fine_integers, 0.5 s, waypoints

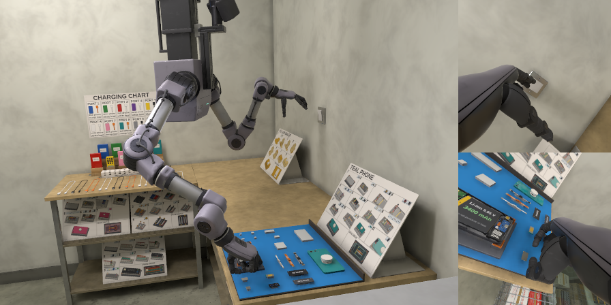R 320 -565 39, 0 0 -100, 98 18 0, 11, tips 16 28 108, 23 65 110, 5 43 75, -11 40 67, -27 38 60. L 480 345 444, 35 24 -91, -93 1 -35, 96, tips 15 12 123, 26 -105 124, 5 -106 125, -16 -106 122, -40 -102 103. Base. Camera 474 -1578 665, -18 96 -22, 98 17 -5
32038,-56456,3919,-20055,-24130,-2,1137,1572,2783,10837,2253,6503,10964,500,4337,7452,-1128,3996,6654,-2702,3753,5987,48013,34502,44434,-19480,18871,-1174,9600,1501,1200,12308,2592,-10545,12443,500,-10622,12530,-1612,-10634,12168,-3973,-10203,10318,0,0,0

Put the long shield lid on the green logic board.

31954,-56030,1319,-20131,-24121,15,1141,1563,2761,10841,2247,6501,10930,500,4337,7390,-1130,3998,6679,-2703,3754,5951,48009,34531,44435,-19482,18873,-1174,9600,1500,1194,12310,2592,-10540,12445,500,-10616,12531,-1612,-10633,12168,-3972,-10201,10319,-4,12,0
